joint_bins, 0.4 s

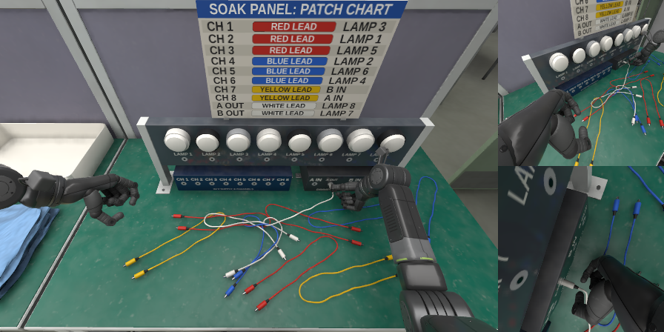R joints 23 20 -1 78 31 -82 104, 541 -288 844, 41 71 -57, 0 -63 -78, 10, tips 16 29 106, 18 62 108, 7 45 64, -10 43 56, -23 42 52. L joints -4 69 2 120 92 -60 16, 353 275 1027, -21 -46 -86, -95 32 6, 13, tips 17 -27 106, 18 -66 108, 6 -43 75, -10 -40 66, -22 -39 60. Torso joints 393. Base. Head 0 47. Camera 72 2 1485, 68 0 -73, 0 -100 0

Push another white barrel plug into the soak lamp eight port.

104 142 114 190 129 101 109 37 129 128 128 128 129 128 128 128 134 128 127 134 128 127 131 129 128 127 128 128 128 128 34 128 128 128 128 128 128 128 128 128 128 128 128 128 128 128 128 128 128 128 128 128
